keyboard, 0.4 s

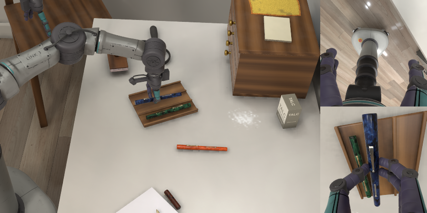R 13 1100 1048, 2 100 1, -32 0 95, 8, tips 0 -9 95, 8 11 96, -8 10 96. L -311 938 1166, 0 100 0, 68 0 -73, 83, tips 0 50 96, 8 -49 97, -8 -49 97. Camera 1156, 2 73 68, 100 -3 0

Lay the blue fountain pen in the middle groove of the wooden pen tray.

R> d9 f13 w18 q3 x8
